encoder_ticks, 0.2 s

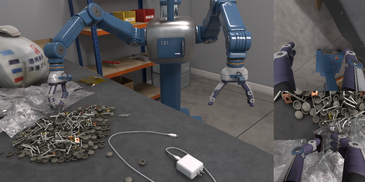R joints 134 35 67 -21 -50 0, 641 -497 39, 25 1 -97, 92 -30 23, 27, tips 0 -6 146, 12 38 147, -12 38 147. L joints 129 0 64 0 -64 90, 658 226 55, 0 0 -100, 0 -100 0, 126, tips 0 75 145, 12 -74 147, -12 -74 147. Torso joints 504. Camera 1449 -13 450, -91 -15 -40, -13 99 -7
3575,2449,2805,1811,1481,2046,27,0,-6,146,12,38,147,-12,38,147,3517,2048,2775,2047,1317,3073,126,0,75,145,12,-74,147,-12,-74,147,504

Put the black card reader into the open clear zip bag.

3606,2449,2855,1745,1523,2121,28,0,-8,147,12,38,147,-12,38,147,3519,2048,2777,2047,1317,3073,126,0,75,145,12,-74,147,-12,-74,147,504
